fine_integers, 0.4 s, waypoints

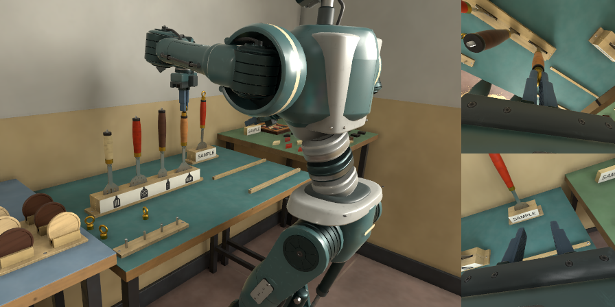R 474 -331 207, 87 -7 -50, -9 -100 0, 42. L 545 -23 289, 0 0 -100, 35 -94 0, 6. Base. Camera -373 782 502, 62 -72 -30, -75 -66 4
47359,-33087,20710,26790,-1199,15564,4247,54530,-2258,28936,-30907,-5621,-8,566,0,0,0

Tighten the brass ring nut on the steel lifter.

47319,-33093,20719,26791,-1199,15562,4247,54530,-2258,28936,-31374,1423,-16,0,-3,-27,-1
